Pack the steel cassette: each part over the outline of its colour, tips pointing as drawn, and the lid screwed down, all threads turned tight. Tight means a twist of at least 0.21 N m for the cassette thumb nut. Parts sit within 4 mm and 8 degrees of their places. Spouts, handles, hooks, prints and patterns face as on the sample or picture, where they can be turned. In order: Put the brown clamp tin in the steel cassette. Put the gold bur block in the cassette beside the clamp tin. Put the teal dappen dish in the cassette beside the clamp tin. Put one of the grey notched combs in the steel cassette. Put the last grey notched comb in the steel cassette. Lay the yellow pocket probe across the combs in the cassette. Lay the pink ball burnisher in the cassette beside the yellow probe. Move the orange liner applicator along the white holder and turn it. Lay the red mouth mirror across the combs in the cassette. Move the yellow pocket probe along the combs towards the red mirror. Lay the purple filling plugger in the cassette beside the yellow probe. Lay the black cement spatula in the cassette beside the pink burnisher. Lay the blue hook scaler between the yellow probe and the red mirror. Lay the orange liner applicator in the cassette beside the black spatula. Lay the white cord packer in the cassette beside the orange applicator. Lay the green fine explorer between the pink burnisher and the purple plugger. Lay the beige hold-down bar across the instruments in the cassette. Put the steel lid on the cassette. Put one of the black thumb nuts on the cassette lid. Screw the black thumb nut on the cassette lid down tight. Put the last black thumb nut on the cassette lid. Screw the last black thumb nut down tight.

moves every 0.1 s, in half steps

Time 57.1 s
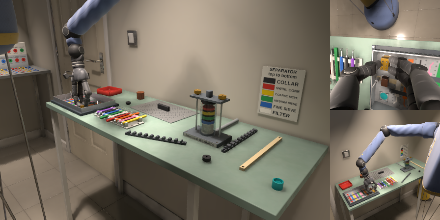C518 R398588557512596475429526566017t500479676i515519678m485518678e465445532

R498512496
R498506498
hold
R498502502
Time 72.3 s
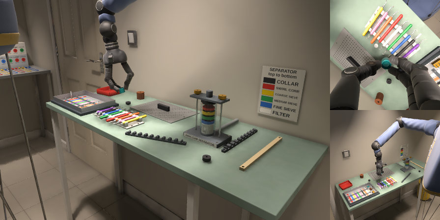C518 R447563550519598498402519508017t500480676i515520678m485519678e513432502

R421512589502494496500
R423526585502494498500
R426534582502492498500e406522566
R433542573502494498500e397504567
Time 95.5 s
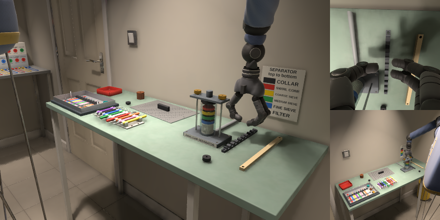C518 R578583476499600501570501429029t500474658i515525660m485524660e555432389

R512496483500496498500
hold
hold
R496498498
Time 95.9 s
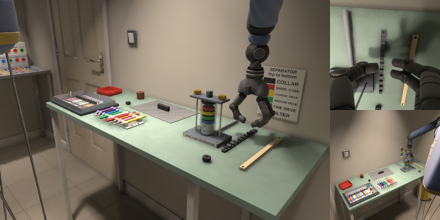C518 R580582474500600501571500430029t500474658i515525660m485524660e554432387

hold
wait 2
R496494500
hold
hold
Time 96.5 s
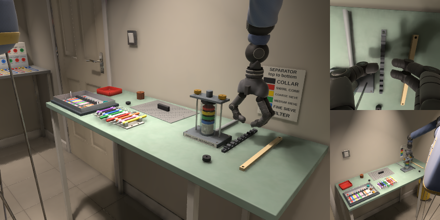C518 R580582474500600501571500430029t500474658i515525660m485524660e554432387

hold
R494512497
R487528495
R483544496
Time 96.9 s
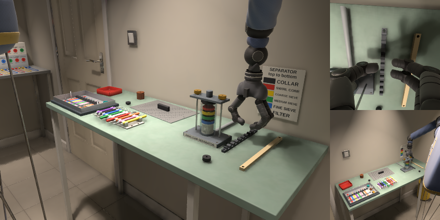C518 R578586474500600500571500430029t500474658i515525660m485524660e555433389

R481548496500500500500
R485540496
R492528497
R496520496
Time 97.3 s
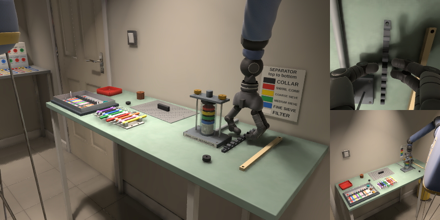C518 R576595473500600500571500430029t500474658i515525660m485524660e555434395

R498514498
R498506496
R498500498
hold
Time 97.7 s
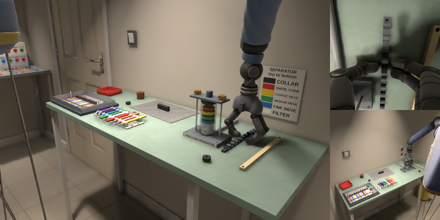C518 R576598473500600500571500430029t500474658i515525660m485524660e555435396

Rt500505500i500496500m500496500
Rt500506500i500495500m500495500
Ri500495500m500495500
Rt500503500i500495500m500495500
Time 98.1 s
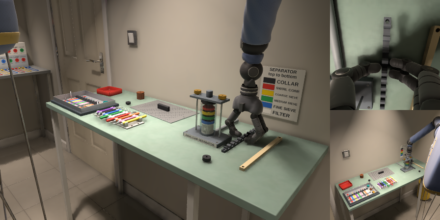C518 R576598473500600500571500430018t500479658i515520660m485519660e555435396

Rt500502500i500495500m500495500
Rt500503500i500495500m500495500
Rt500503500i500495500m500495500
Rt500501500i500495500m500495500
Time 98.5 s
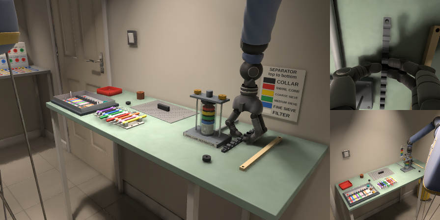C518 R576598473500600500571500430011t500481659i515515661m485515661e555435396

Rt500501499i500499499m500499499
Rt500505497i500497497m500497497
Rt500509495i500495496m500494496
Rt500509495i500493496m500493496
Rt500509496i500493497m500492497
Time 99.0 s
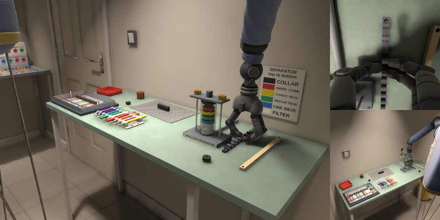C518 R576598473500600500571500430009t500483657i515514659m485514660e555435396

hold
Ri500493497
Rm500492496
hold
R498494498
R498484498
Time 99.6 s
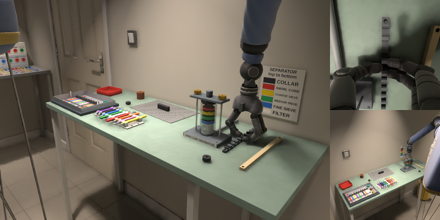C518 R576598473500600500571500430008t500483658i515513660m485514660e555435396

R496474498
R496464498
R498454498
R500430498
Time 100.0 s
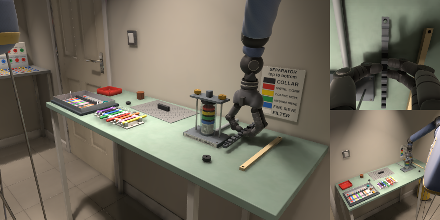C518 R576591473500600500571500430008t500483658i515513660m485514660e555433391

R498408500
R498390498
R496380500498500502500e491498455
R498376500e494502460
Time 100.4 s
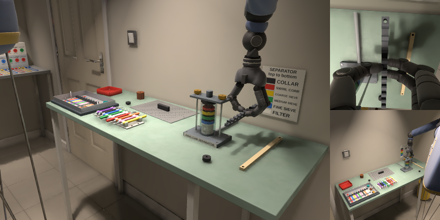C518 R576570473500600501571500430008t500483658i515513660m485514660e553431379

R498372500e494502464
R494374501e495496474
R486380503e496500484
R461394508e499488492
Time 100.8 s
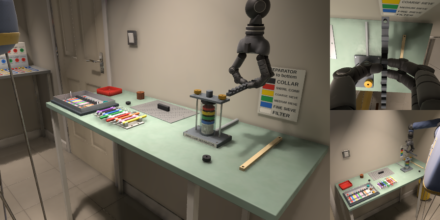C518 R575543474500600501571501430008t500483658i515513660m485514660e552431370

R429414514e502478502
R399448519e503482512
R382478525
R376494525
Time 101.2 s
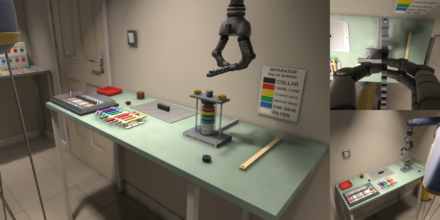C518 R556531477500600500571500430008t500483658i515513660m485514660e552428371

R376496525
R376498523
R376498523
R376498523
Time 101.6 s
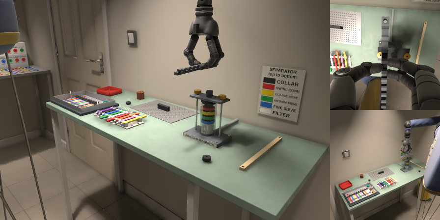C518 R531531483501600500571500430008t500483658i515513660m485514660e553428380

R376496523
R376496523
R376498523
R378498523
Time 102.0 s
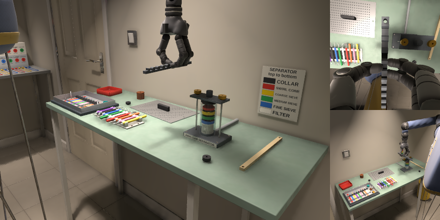C518 R505531488501600500571500430008t500483658i515513660m485514660e555429396

R378498523e502506594
R378496527500504502500e497500605
R381496533500508502500e490496618
R383496539498516502500e483498623
